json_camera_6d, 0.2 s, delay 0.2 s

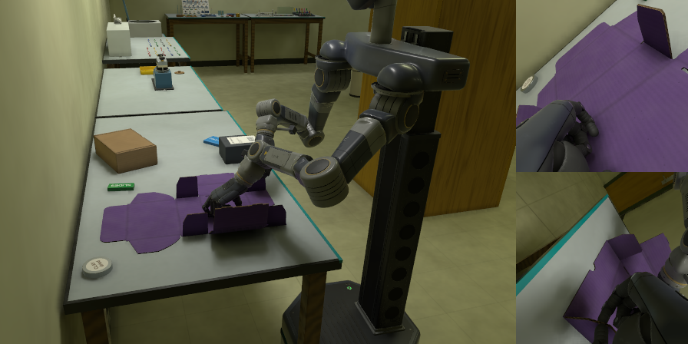R 6 17 1476, -35 89 31, 25 40 -88, 0, tips 17 37 106, 19 51 108, 6 44 70, -10 40 62, -21 40 56. L -104 140 1331, -3 91 42, 97 -8 23, 28, tips 16 -17 106, 16 -76 107, 6 -43 75, -10 -40 66, -21 -39 59. Base. Camera 677, 2 -91 -41
{"right": {"position": [0.006, 0.017, 1.476], "rotation": [0.905, 0.230, 0.359, 0.247, 0.402, -0.882], "gripper": 0.000, "thumb": [0.017, 0.037, 0.106], "index": [0.019, 0.051, 0.108], "middle": [0.006, 0.044, 0.070], "ring": [-0.010, 0.040, 0.062], "little": [-0.021, 0.040, 0.056]}, "left": {"position": [-0.104, 0.140, 1.331], "rotation": [-0.239, -0.415, 0.878, 0.971, -0.078, 0.227], "gripper": 0.028, "thumb": [0.016, -0.017, 0.106], "index": [0.016, -0.076, 0.107], "middle": [0.006, -0.043, 0.075], "ring": [-0.010, -0.040, 0.066], "little": [-0.021, -0.039, 0.059]}, "base": [0.000, 0.000, 0.000]}

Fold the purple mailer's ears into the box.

{"right": {"position": [-0.009, 0.014, 1.464], "rotation": [0.964, -0.020, 0.264, 0.249, 0.402, -0.881], "gripper": 0.000, "thumb": [0.020, 0.052, 0.098], "index": [0.022, 0.037, 0.098], "middle": [0.006, 0.044, 0.066], "ring": [-0.010, 0.040, 0.059], "little": [-0.021, 0.040, 0.053]}, "left": {"position": [-0.103, 0.147, 1.333], "rotation": [-0.242, -0.411, 0.879, 0.970, -0.088, 0.226], "gripper": 0.029, "thumb": [0.017, -0.017, 0.107], "index": [0.015, -0.077, 0.109], "middle": [0.006, -0.044, 0.074], "ring": [-0.010, -0.040, 0.067], "little": [-0.021, -0.039, 0.060]}, "base": [0.000, 0.000, 0.000]}
